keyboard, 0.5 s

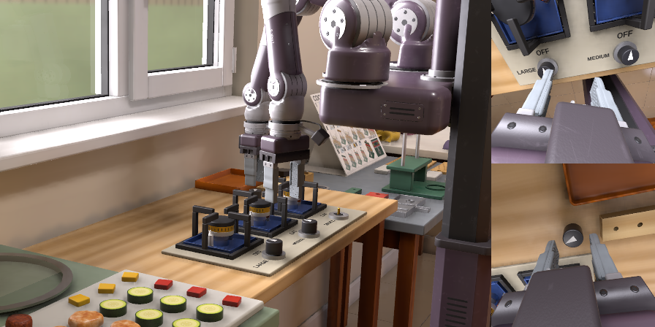R 41 459 1997, 1 100 -1, 48 0 88, 48. L 91 391 1568, 1 100 0, 78 -1 63, 57. Base. Camera 514, 1 21 98, 100 -3 0

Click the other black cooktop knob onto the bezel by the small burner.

L> a2 r1 s2 i1 l1
